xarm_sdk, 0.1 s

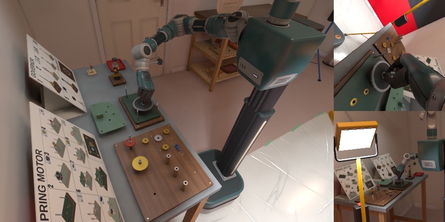R 483 -179 86, 32 7 -94, -19 98 1, 1, tips 15 35 124, 16 56 125, 6 45 63, -10 43 56, -22 41 51. Base. Camera 658 471 671, -30 -65 -70, -93 36 7
arm.set_servo_cartesian([483.2, -179.4, 85.6, 179.3, 19.4, -169.3])
arm.set_gripper_position(11)
arm.move_thumb(15.2, 34.6, 123.8)
arm.move_index(16.0, 56.4, 125.0)
arm.move_middle(6.4, 45.4, 62.8)
arm.move_ring(-9.8, 43.4, 55.6)
arm.move_little(-21.9, 41.4, 50.6)
base.move(0.0, 0.0, 0.0)

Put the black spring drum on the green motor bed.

arm.set_servo_cartesian([482.9, -180.0, 84.0, 179.1, 19.4, -169.4])
arm.set_gripper_position(0)
arm.move_thumb(20.4, 66.7, 107.8)
arm.move_index(23.0, 25.5, 107.1)
arm.move_ring(-9.9, 43.6, 55.5)
arm.move_little(-21.6, 41.5, 50.5)
